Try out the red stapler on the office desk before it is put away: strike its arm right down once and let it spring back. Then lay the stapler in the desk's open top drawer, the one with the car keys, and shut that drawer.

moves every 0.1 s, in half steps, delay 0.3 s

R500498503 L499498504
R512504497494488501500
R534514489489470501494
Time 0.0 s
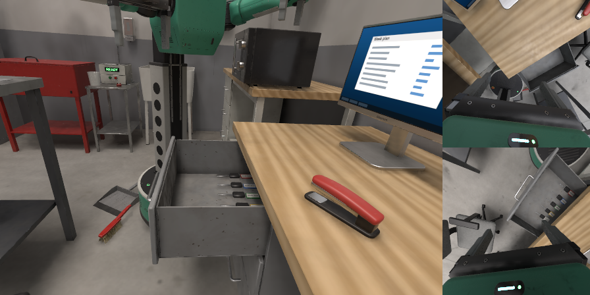C524 R459502395500600500564500577110e373460428 L561476464500600501436501423110e587433552

R555524482483454502500
R564528476483446502491
R567530476480444502500
R567530476479444501496
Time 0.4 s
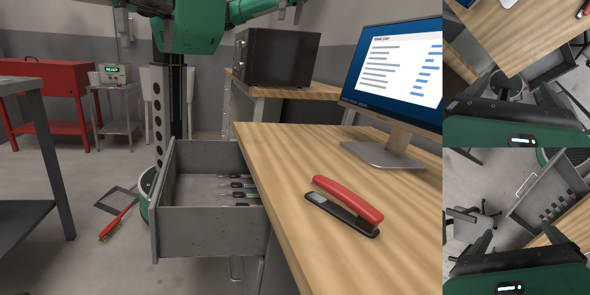C524 R465505393500600493549506587105e378464425 L561476464500600501436501423110e587433552

R567528476479442501500
R570528476479442501497
R570528476479442504500 L500498503
R570528476479442504496
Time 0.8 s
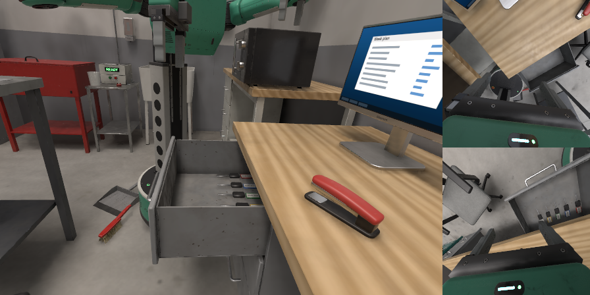C524 R479512387504598480510519598097e388471421 L561476464500600501436501423110e587433552

R570528476478444506500
R571530477477444507497e550518488
R571528477477444510500e551518489
R571526477476444512496
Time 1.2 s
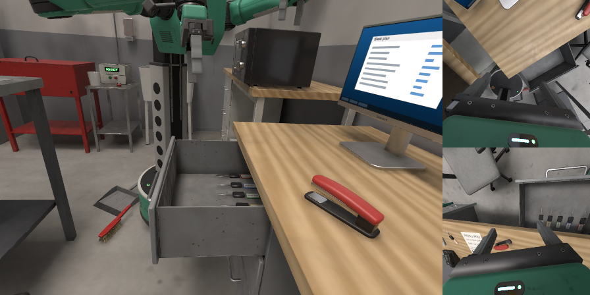C524 R494518381511594469470533589090e397476418 L561476464500600501436501423110e587433552

R571528477476446512500
R570528476473448512497
R568528474472448514500
R570526476469450517496
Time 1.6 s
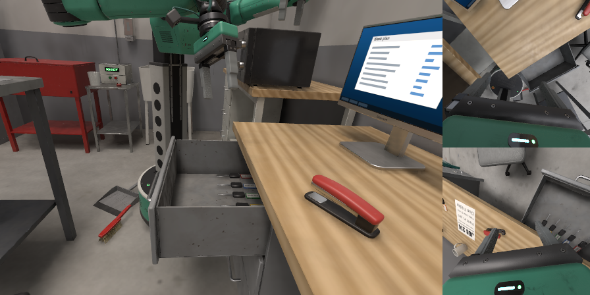C524 R509525376518590459435542564083e408480417 L561476464500600501436501423110e587433552

R570526476468450518500
R568526477468452518497
R568526477468452518500
R570526476467454520497
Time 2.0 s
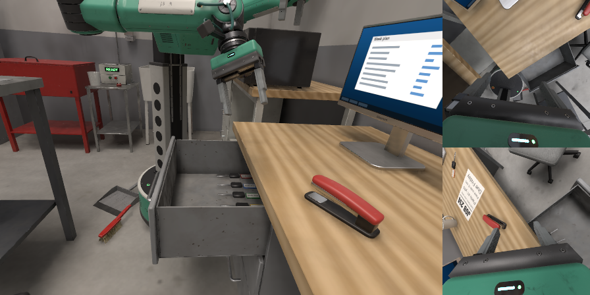C524 R524531370524583449413542527076e419484416 L561476464500600501436501423110e587433552

R570526476466454521500
R568526477466454521496
R568524477466454521500
R568524477466454521500e562504508
